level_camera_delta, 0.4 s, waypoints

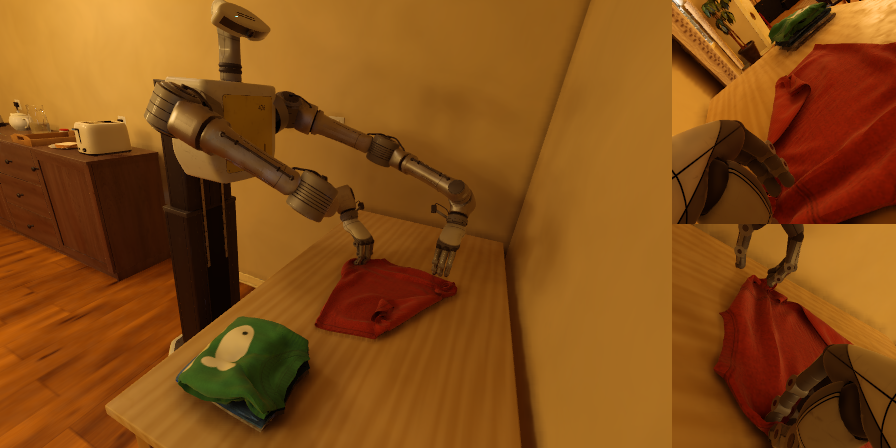R 131 536 955, 2 100 -3, 58 -4 -81, 0, tips 18 48 131, 27 59 136, 6 58 134, -11 54 132. L 378 497 873, 0 100 -4, 47 3 88, 44, tips 14 -21 134, 25 -81 136, 6 -81 136, -12 -81 131. Base. Camera 1313, 3 39 92, 100 -8 0

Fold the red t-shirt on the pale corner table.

R500501500500500500500t502522489i495483493m500493497r500500500 L490524505500509502499t500500500i500500500m500500500r500500500 B500500500
